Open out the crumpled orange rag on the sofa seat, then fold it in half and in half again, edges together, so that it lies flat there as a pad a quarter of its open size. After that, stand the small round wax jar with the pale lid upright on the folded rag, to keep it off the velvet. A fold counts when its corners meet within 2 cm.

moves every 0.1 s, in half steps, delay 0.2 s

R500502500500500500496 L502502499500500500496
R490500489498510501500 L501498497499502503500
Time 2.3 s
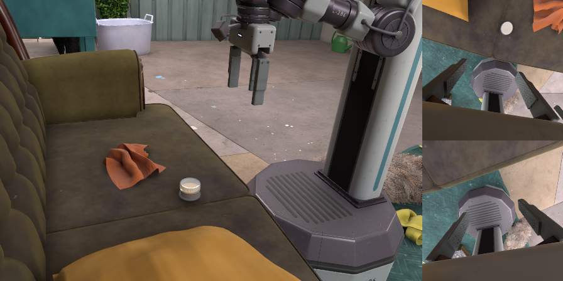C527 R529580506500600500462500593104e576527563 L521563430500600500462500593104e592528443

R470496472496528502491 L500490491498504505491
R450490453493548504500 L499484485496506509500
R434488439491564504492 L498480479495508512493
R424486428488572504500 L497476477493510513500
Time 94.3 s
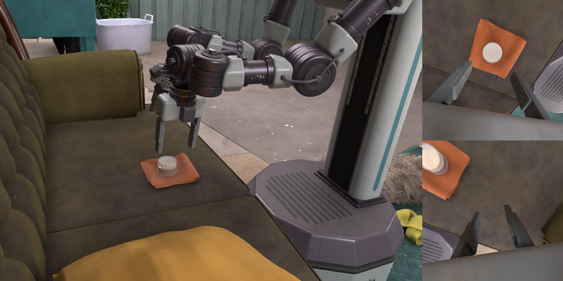C527 R467607496473596488409479535045e547565533 L484610450490599507585505552081e556551442

Le472468462
Le473468460
L500502500e473468460
Le474466462
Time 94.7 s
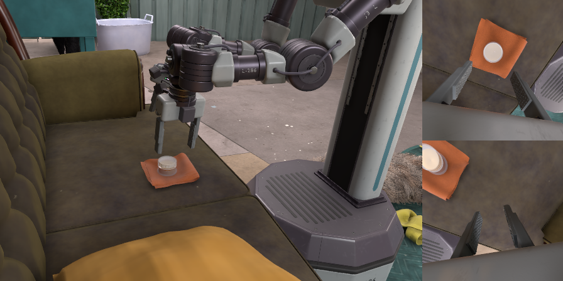C527 R467608496473596488409479535045e547565534 L483610450490599507585505552081e550545433

Le477466462
Le479466466
Le479464466
Le479462468
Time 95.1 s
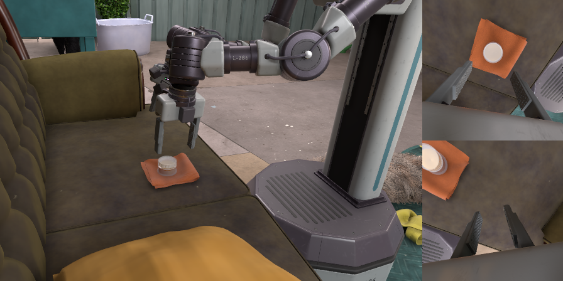C527 R467608496473596488409479535045e547565533 L483610450491599507585505552081e548541428

Le479462470
Le478460473
Le478458473
Le478456478
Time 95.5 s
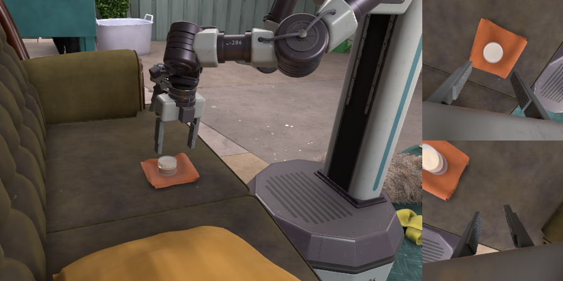C527 R467608496473596488409479535045e546565534 L483610450491599507585504552081e544534421

Le477456480
Le478454482
Le477454485
Le477452489
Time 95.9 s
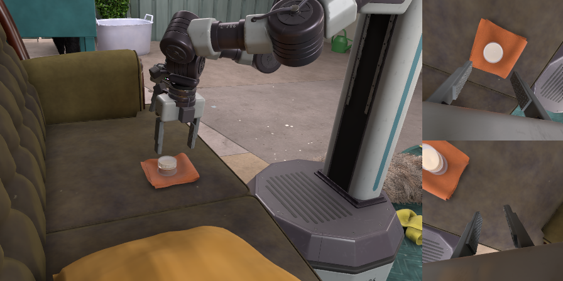C527 R467608496473596488409479535045e547565534 L483610450491599507585504552081e539525416

Le476450492
Le475446495
R500502500500500500519 L502500499500500500505e477450498
R510488506498506501500 L519482484497484504500e497458468
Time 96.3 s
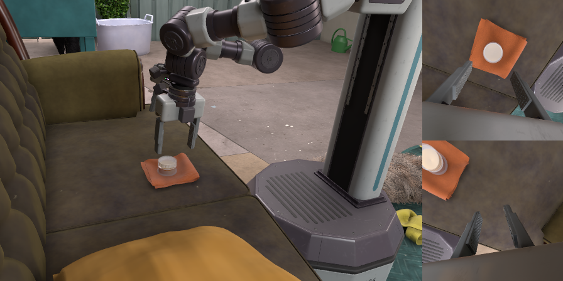C527 R467608496473596488409479535045e547565534 L483610450491599507585504552081e536518414

R523468515496516500536 L545456464496462509508e526470427
R534456523495524498500 L561438447494446514500e543476407
R535454525494526496500 L564436445495442516500
R525468519496518497500 L543456461497458513500
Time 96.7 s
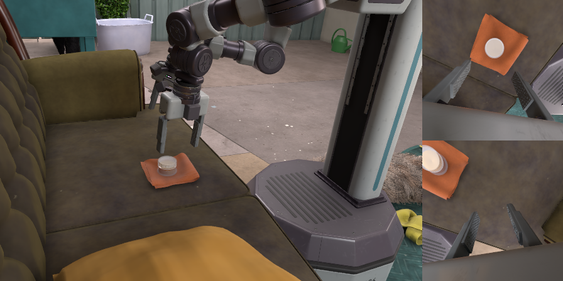C527 R469605497473595488411479540061e550565531 L487606447488599504579507561090e536510407

Re513502498 L520480481
R503500505e501506524
Re498506532
Re498504528
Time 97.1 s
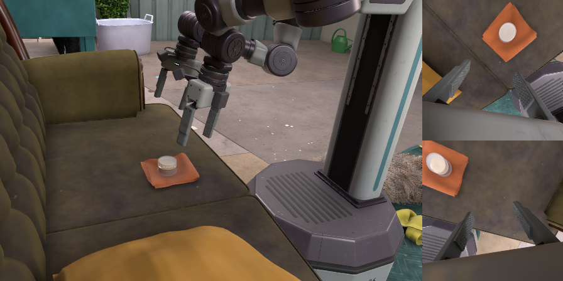C527 R474598501473595488416482551082e556566525 L496597438479598497557515581091e543508395

R504500500500502500511e496504524 L504498498500498500503
R510490506497506499500e502502513 L514486488500486504500e504484487
R514482511497510499500e507502501 L525474479500476509500e508468476
R513484509497508499500e504500496 L524478481499480507500e505468479
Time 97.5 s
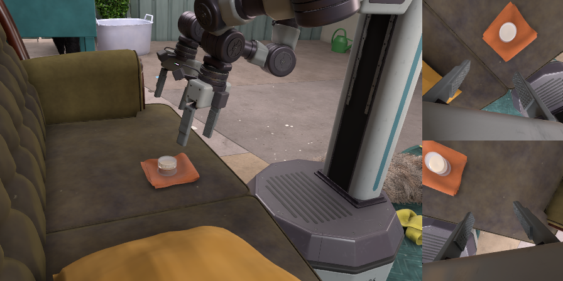C527 R474598501473596489416482552084e556567531 L496596438479598497557514581091e543508395

R506494504e498500496
Re496498496
hold
hold
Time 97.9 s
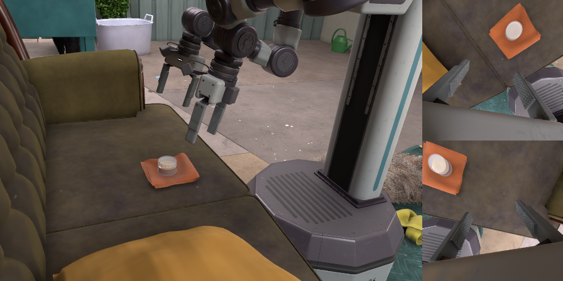C527 R476595503473596488419484556093e558567532 L500593435476597494547517587094e544504391

hold
hold
hold
hold
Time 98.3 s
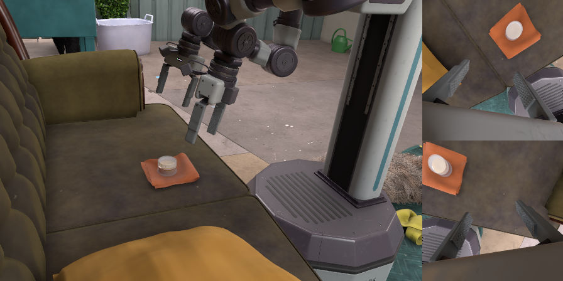C527 R476595503473596489419484556093e558567532 L499593435476597494547517587094e544504391

hold
hold
hold
hold
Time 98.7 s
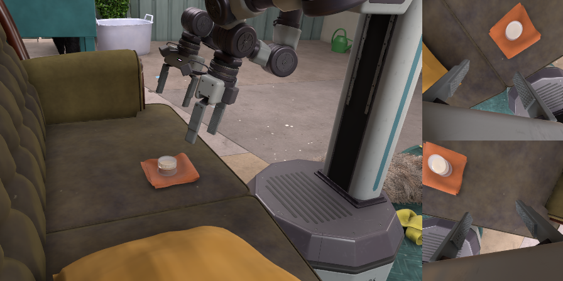C527 R476595503473596489419484556093e558567532 L499593435476597494547517587094e544504391

done
